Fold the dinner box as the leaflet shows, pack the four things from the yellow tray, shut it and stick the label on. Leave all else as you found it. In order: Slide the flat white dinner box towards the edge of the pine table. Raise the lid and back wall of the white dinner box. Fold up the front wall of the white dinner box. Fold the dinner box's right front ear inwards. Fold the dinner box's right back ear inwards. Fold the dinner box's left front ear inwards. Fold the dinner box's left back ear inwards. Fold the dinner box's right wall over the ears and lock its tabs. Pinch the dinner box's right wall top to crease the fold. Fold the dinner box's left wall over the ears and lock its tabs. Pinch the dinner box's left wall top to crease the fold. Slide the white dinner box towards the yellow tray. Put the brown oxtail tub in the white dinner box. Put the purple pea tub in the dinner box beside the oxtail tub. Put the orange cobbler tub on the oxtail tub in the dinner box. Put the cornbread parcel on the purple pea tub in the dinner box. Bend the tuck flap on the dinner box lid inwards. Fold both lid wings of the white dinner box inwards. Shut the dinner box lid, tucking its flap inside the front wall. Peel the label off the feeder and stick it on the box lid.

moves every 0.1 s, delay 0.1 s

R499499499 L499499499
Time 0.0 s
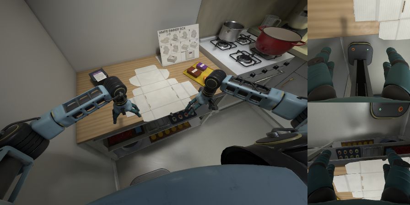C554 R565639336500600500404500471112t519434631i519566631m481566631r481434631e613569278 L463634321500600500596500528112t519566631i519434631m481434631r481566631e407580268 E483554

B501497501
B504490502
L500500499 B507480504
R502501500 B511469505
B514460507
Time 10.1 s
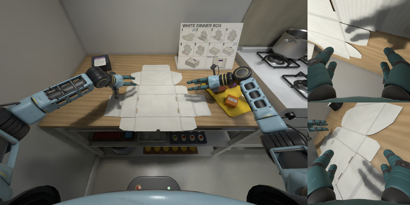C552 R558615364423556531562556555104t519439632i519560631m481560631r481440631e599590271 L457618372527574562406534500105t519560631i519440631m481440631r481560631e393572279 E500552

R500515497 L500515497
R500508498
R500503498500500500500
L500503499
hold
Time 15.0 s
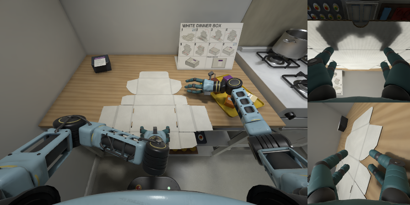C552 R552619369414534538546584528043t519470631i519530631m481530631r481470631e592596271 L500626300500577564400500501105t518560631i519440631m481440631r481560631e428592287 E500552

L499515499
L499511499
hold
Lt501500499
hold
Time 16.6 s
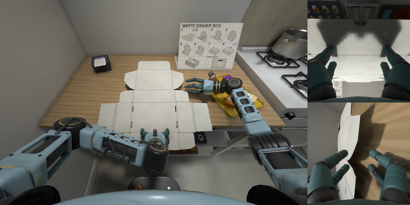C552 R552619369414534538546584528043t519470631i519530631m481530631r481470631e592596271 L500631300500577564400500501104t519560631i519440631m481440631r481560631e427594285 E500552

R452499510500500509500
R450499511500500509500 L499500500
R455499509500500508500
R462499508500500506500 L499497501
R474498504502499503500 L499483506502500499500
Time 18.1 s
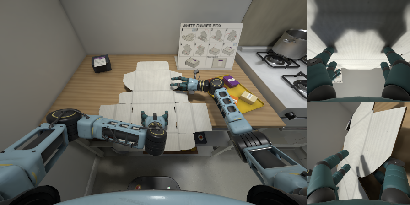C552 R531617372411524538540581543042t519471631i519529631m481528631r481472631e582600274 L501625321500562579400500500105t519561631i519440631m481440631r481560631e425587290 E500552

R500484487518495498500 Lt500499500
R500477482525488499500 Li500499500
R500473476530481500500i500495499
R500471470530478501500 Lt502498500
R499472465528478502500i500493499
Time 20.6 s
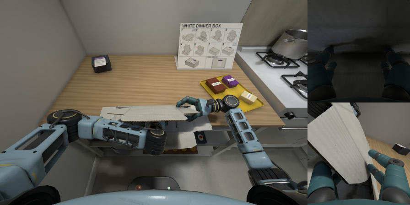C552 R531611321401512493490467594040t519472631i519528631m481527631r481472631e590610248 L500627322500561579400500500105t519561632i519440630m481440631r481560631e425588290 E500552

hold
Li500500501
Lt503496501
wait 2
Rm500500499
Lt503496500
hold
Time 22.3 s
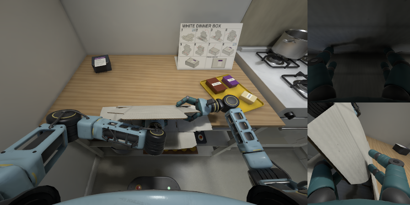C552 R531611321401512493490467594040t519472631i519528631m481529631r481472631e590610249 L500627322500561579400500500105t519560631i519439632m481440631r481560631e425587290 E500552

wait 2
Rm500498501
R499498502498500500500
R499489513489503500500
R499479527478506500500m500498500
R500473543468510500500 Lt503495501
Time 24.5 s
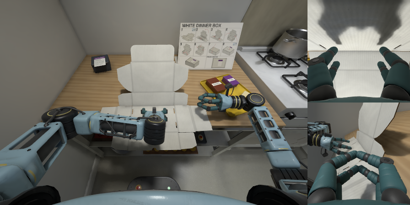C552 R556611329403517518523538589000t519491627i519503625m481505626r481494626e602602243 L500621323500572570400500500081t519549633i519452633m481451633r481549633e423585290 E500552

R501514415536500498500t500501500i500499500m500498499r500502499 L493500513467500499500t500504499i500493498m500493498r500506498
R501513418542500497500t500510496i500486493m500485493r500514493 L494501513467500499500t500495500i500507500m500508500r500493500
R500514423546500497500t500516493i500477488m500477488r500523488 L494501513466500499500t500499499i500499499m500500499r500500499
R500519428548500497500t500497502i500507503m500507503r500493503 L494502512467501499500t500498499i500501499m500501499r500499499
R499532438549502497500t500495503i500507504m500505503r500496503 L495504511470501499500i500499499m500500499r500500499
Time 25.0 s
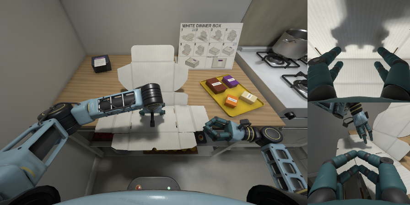C552 R558616298404510526525495597000t519491627i519503626m481505627r481494627e595605209 L497621328500594533400500500075t519546632i519456632m481456632r481544632e424582292 E500552

R497547450549504499500t500493503i500511505m500509504r500492504 L496508510475501499500t500493500i500512499m500512499r500488499
R491563466548506503500t500498501 L496517509483500499500t500497500i500504500m500504500r500496500
R481572481546506508500 L498525508490500500500t499500500i500498500m500497500r500502500
R461565498540504516500e467531543 L498527505t500503500
R443551512533500522500m500500501e474530558 L499524502
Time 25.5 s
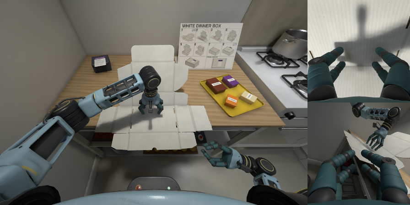C552 R557634280406491533531439572012t519485631i519513631m481514631r481486631e576610200 L496626332500600501400500501068t519543631i519459632m481460631r481540631e430582294 E500552

R435531519524498522500e476524557 L499516500
R435515519516496519500e480517548
R439503517509497512500e483510528 Li500498500r500501500
R445496514e484505511
R460495509m500500499 Lr500502500
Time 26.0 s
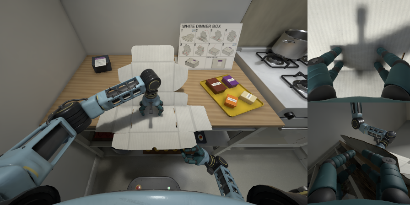C552 R535646286413456523549429550012t519486631i519514631m481514632r481486631e567619220 L496630333500600500400500501073t519545631i519456631m481456631r481544631e431583294 E500552

Li500497500m500498500
hold
hold
Li500497500m500498500
Li500496500r500502500
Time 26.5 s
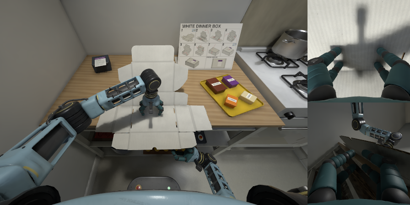C552 R525645289414454522550429549012t519486631i519514631m481514631r481486631e564619221 L496630333500600500400500501073t519545631i519456631m481456631r481545631e431583294 E500552

Lm500497500
Lr500503500
R500500502
R500501502 Li500496500
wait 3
R499491499499500501500
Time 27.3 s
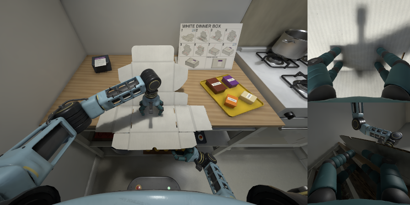C552 R525645289414454522550429549012t519486631i519514631m481514631r481486631e564619221 L496630333500600500400500501074t519545631i519455631m481455631r481545631e431583294 E500552

R499483496497500501500 Li500496501
R499475494492501502500
R499470493488504503500 Lm500497501
R499467496483506502500 Lr500501501
R499464500480508500500
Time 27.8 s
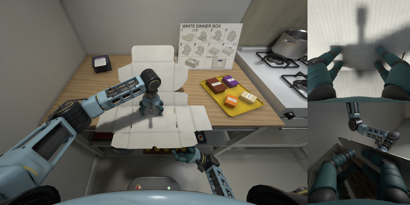C552 R524638287415455527552434554010t519486631i519512631m481514631r481486631e563618213 L496630333500600500400500501074t519545631i519455631m481454631r481546631e431583294 E500552

R499462506477509497500
R500462511475509494500i500504501 Lm500498500
R500464516474507488500
R500468519473503483500i500505501
R500472523472500480500i500506502
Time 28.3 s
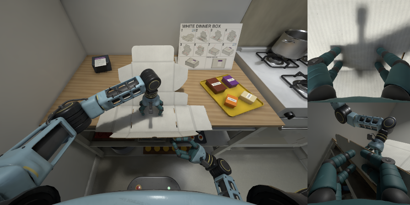C552 R524625291416474547554450568009t519486631i519511630m481512630r481486631e561610196 L496630333500600500400500501074t519545631i519455631m481454631r481546631e431583294 E500552

R500475527473497479500
R499479530475495480500i500502501m500505503 Lr500501500
R499484532478492481500i500499500m500507503 Lm500499500r500500501
R499490531481491484500i500498499m500509503 Li500496500r500499500
R500495530484490486500m500509503
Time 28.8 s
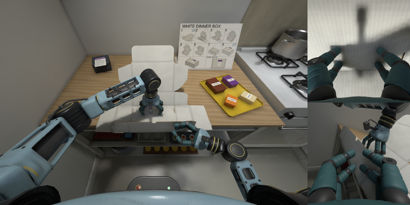C552 R524617300411514544537464586014t519486631i519516632m481509630r481486631e579608199 L496630333500600500400500501074t519545631i519455631m481454631r481546631e431583295 E500552

R500500527487490489500m500510503
R500503525490490491500m500511503 Lt500501500m500500499
R501504518493492493500m500511502 Li500498500
Li500499500m500501500
Rm500510502
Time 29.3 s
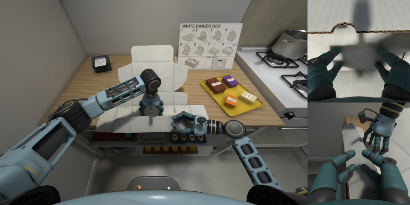C552 R524617308410531530522474594012t519486631i519514631m481513631r481486631e592610218 L496630333500600500400500501076t519545631i519453631m481454631r481546631e431583294 E500552

Li500500501
Lr500498500
R500502502500500500500m500507502 Li500501500
Lr500497500
hold
Rm500506502 L498510500m500501501r500497501
Lt500500501i500501501r500497501
Li500502501
Rm500505502 Lm500502501r500496501
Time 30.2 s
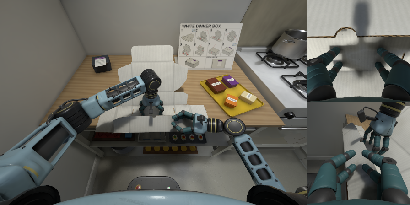C552 R524617309410532529521474594012t519486631i519514631m481515631r481486631e593610220 L496630333500600500400500501076t518546631i519453631m481454631r481546631e431583294 E500552

R499502502
hold
hold
Rm500504501 Li500503500r500496500
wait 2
Lr500496500
Rm500504501
hold
Lt500499500i500503500
Li500503501
Rm500503500
Li500503501r500498501
Lt501499501
R499502499501500501500m500503501 Lm500503501r500499501
R499501489505505505500
R499500477511510510500m500502501 Lm500503500
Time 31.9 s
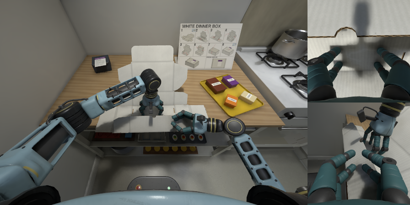C552 R524617309410532529521474594012t519486631i519514631m481515631r481486631e593610220 L496630333500600500400500501075t519546631i519455631m481454631r481544631e431583294 E500552

R499503466517514515500 Lr500499500
R500508461522515519500 Lt500498500
R501517460527513523500m500500501 Lr500499500
R504525461529510525500t500493500i500507500m500507500r500493500 Lr500500501
R522528461523506519500t500483500i500517500m500520499r500483500 Lr500500501
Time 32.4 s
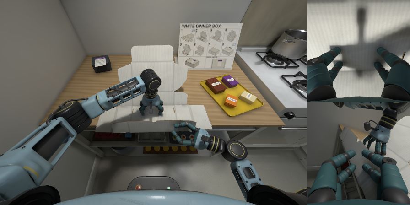C552 R524618298411506546540461583012t519486631i519514631m481516632r481486631e578607197 L496630333500600500400500501075t519546631i519455631m481455631r481544631e431583295 E500552

R541526461513502511500t500495500i500506500m500507499r500495499 Lr500501500
R552521467500494498500t500488500i500513500m500511499r500487499 Li500504500
R551515476490485488500t500487500i500514500m500511500r500485500
R539508488482477481500t500486500i500514500m500511500
R527503498478473477500r500491500
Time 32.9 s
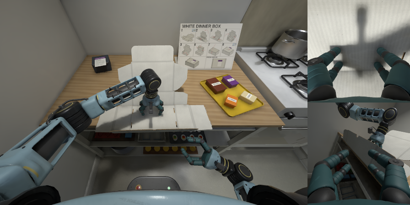C552 R537627284411490545545454577045t519469631i519530631m481532631r481470631e573603190 L496630333500600500400500501075t519546631i519455631m481455631r481544631e431583295 E500552

R517500503478474477500 Lr500501501
R512499506481477479500 Lt500497501
R508499506483480482500 Li500503501r500502501
R507499505485483484500
R505499504489488488500 Lm500501500
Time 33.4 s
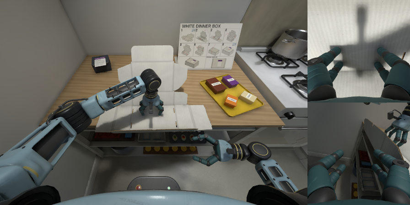C552 R545628283404524512505470595061t519461631i519539631m481539631r481461631e598598202 L496630333500600500400500501075t519546631i519455631m481455631r481545631e431583294 E500552

hold
Lt500496500
hold
Lm500501501
Lr500503500
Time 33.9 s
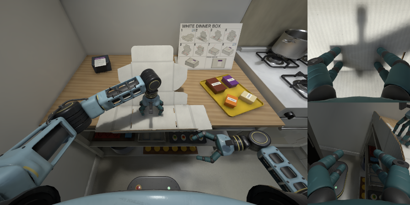C552 R547628283406534499492480598061t519461631i519539631m481539631r481461631e605596209 L496630333500600500400500501074t519545631i519455631m481455631r481544631e431583294 E500552

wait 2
R498500501
Lr500504500
hold
R498500501 Lm500500501
Lm500500501
Lm500499500
Lm500499500
Lt500498501r500505500
R499497511499500500500
R500490530498500500500
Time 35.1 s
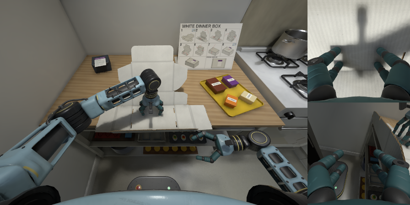C552 R546628283406534499492480598061t519461631i519539631m481539631r481461631e604596209 L496630333500600500400500501074t519545631i519455631m481455631r481545631e431583294 E500552

R498486543497500500500
R495485546 Lr500499500
R489487541497501500500 Lr500497500
R484489535496502500500
R479491530496502500500
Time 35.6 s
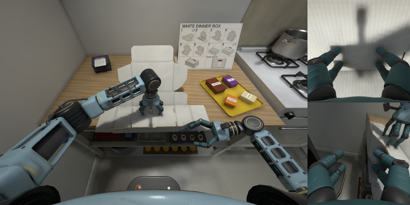C552 R545623297406534498492483598061t519461631i519538631m481539631r481461631e606599222 L496630333500600500400500501074t519545631i519455631m481455631r481547631e431583294 E500552

R474494525497502499500i500502500 Lr500498500
R470496520i500503500 Li500504500r500498500
R467497514i500504500 Lt500499500m500499500r500498500
R467498509t500505500i500497500m500495500r500505500 Lr500498500
R467499505 Lr500498500
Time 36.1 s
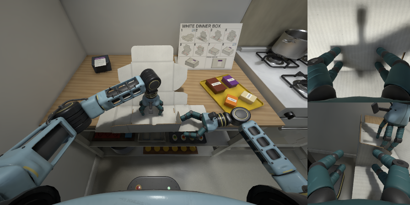C552 R535621306406534498493487599060t519461631i519537631m481539631r481461631e604602232 L496630333500600500400500501074t519545631i519455631m481455631r481546631e431583294 E500552

R469500502t500505500i500495500m500495500r500506500
R472501499t500505500i500495500m500495500r500505500
R475501497t500502500i500498500m500498500r500502500
R478502494t500505499i500492499m500492499r500508499
R482502493t500505500i500492499m500491499r500508499 Lt499500501r500497501
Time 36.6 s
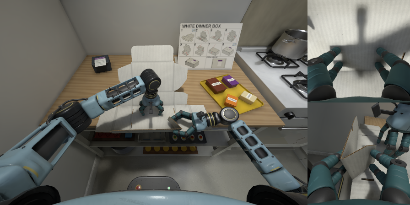C552 R524621306406534498493487599047t519468631i519532631m481532631r481468631e601605235 L496630333500600500400500501074t519545631i519454631m481455631r481546631e431583294 E500552

R485502493t500506499i500491498m500491498r500509498
R489502495t500506500i500492499m500492499r500508499
Rt500506499i500493499m500494499r500507499
Rt500506499i500493499m500493499r500507499
Rt500508499i500492499m500492499r500507499 Li500505501r500497500
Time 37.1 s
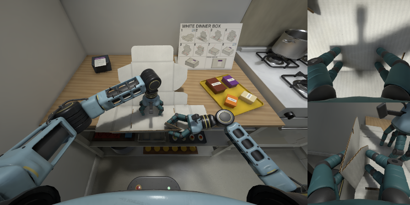C552 R519622304406534499494486599029t519476630i519521629m481521630r481479630e599606234 L496630333500600500400500501074t518545631i519455631m481455631r481546631e431583294 E500552

R498500500t500508498i500491498m500492498r500508498
Rt500508499i500491498m500491498r500509498
Rt500508498i500490497m500491497r500510497 Lt500501500r500497500
Rt500507499i500491498m500491498r500511497 Lm500499501
R501500502t500504500i500495499m500495499r500507498
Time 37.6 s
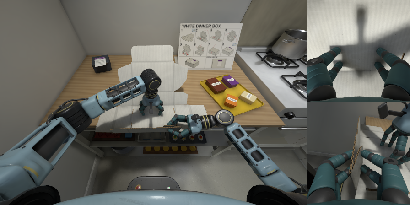C552 R519622304406534499494487599008t519486628i519511627m481510627r481487628e599606234 L496630333500600500400500501074t518545631i519455631m481455631r481545631e431583294 E500552

R507500504t500499500i500501500m500501500r500501499
R517500505t500496500i500504500m500504500r500497500
R538498505t500494500i500506500m500507500r500495500 L498511500500500500500
R559496504t500499500i500501500m500502501r500501500
R573494507498503499500t500499500i500501500m500502501r500501500 Lt501501501
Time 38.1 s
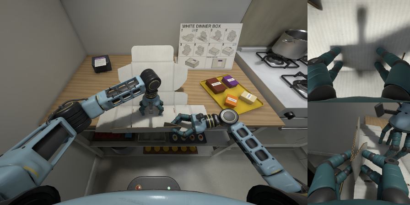C552 R526622304406534499494487599017t519482629i519515628m481513628r481483629e601605234 L496630333500600500400500501074t518545631i519455631m481455631r481545631e431583294 E500552

R577492514495508498500t500494500i500507501m500508501r500495500
R566490530490518495500t500480501i500522502m500523502r500479501
R550488546486527491500t500493501i500510502m500511502r500491501e520478506 Lr500497501
R533488562483532490500t500490501i500514501m500514501r500487501 Lm500498500
R520490573484532490500t500496501i500507501m500507501
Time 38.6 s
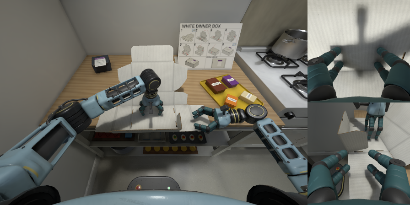C552 R551618314409540512512497599042t519470630i519528630m481528630r481472630e609598231 L496630333500600500400500501074t519545631i519455631m481456631r481544631e430583294 E500552

R512493581487526492500r500494501
R507496585491519494500 Li500504500
R504499587m500502500 Lm500497500r500498500
R502500587 Lr500499500
R499501579 Lt500501500
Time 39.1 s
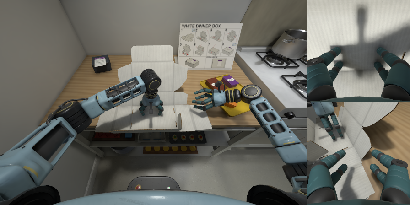C552 R557617345419550529539509592053t519465631i519534631m481534631r481465631e608595250 L496630333500600500400500501074t519545631i519455631m481455631r481544631e431583294 E500552

R495502567
R483507550
R474512535 Li500503501
R474511521 Lr500500501
hold
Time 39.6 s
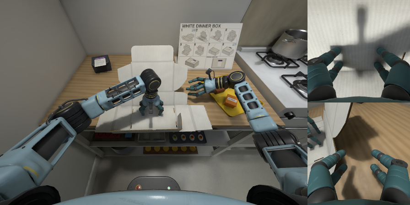C552 R553619367419551530540509591053t519465631i519534631m481535631r481465631e595592273 L496630333500600500400500501074t519545631i519455631m481455631r481544631e431583294 E500552

Lm500497500
R497502502
R498501501 Li500503500m500497500
hold
R499502498t500497500i500503500m500502500r500497500 Lr500501500
R500509486500495501500
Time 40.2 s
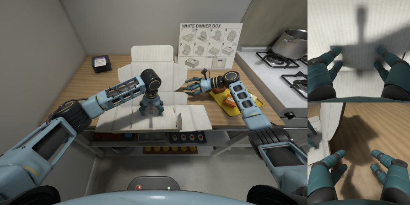C552 R550620369420551531540509591053t519465631i519535631m481535631r481465631e592593276 L496630333500600500400500501074t519545631i519455631m481454631r481544631e431583294 E500552

R500515471500490502500t500495500i500505500m500505500r500495500
R494514458501486505500m500504500 Lm500499500
R486507453501484509500t500495500i500505500m500505500r500495500
R478504455501483512500t499493500i500504500m500504500 Li500502501
R473499466502485514500t499492500i500504500m500504500r500496500 Lr500501501
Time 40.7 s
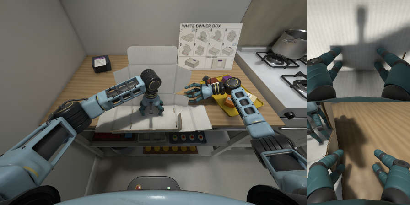C552 R548624356413546519527510596064t519460631i519540631m481540631r481459631e594596270 L496630333500600500400500501074t519546631i519456631m481454631r481545631e431583294 E500552

R470498476502487514500t500493500i500504500m500504500r500496500 Lm500499500
R468499483501490514500t500493500
R467499489501493512500
R466500492501495509500t500497500i500499500m500499500r500500499 Lt500499500r500502501
R469500495503496505500t500505500i500492500m500492500r500507500 Li500501501
